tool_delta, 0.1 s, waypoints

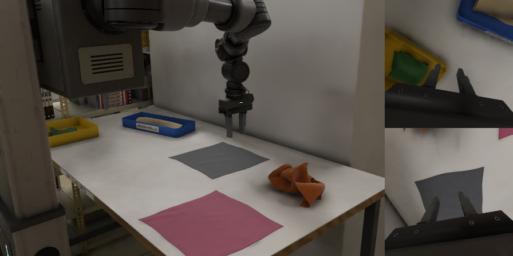R 132 392 1223, 0 100 0, -80 0 -60, 47. L -417 384 1644, 0 100 0, 85 0 -52, 40. Base. Camera 514, -1 29 96, 100 4 0

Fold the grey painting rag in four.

R501501500 L511575490499499480502 B500500500
